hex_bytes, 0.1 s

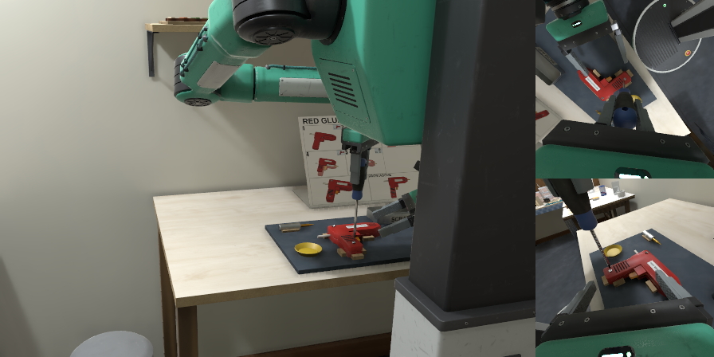R 289 477 1218, -88 47 6, 7 0 100, 110. L 219 348 1182, -1 100 1, -54 1 -84, 33. Base. Camera 562, 0 29 96, 100 -1 0

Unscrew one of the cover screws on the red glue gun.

80080080080080080000080980880D80A7F8AADFF5800800800
